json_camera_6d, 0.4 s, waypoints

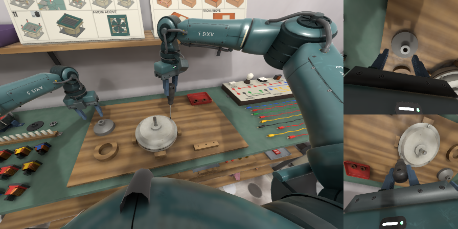R -5 -100 481, 0 72 69, -75 46 -48, 31. L -388 4 563, 0 71 71, 95 -21 22, 64. Base. Camera 517, 0 -71 -70
{"right": {"position": [-0.005, -0.100, 0.481], "rotation": [0.660, 0.523, -0.539, -0.751, 0.457, -0.476], "gripper": 0.031}, "left": {"position": [-0.388, 0.004, 0.563], "rotation": [-0.303, -0.673, 0.674, 0.953, -0.212, 0.217], "gripper": 0.064}, "base": [0.000, 0.000, 0.000]}

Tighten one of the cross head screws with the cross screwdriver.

{"right": {"position": [-0.005, -0.102, 0.481], "rotation": [0.997, -0.055, 0.050, 0.074, 0.694, -0.716], "gripper": 0.022}, "left": {"position": [-0.388, 0.004, 0.563], "rotation": [-0.303, -0.673, 0.674, 0.953, -0.212, 0.217], "gripper": 0.064}, "base": [0.000, 0.000, 0.000]}
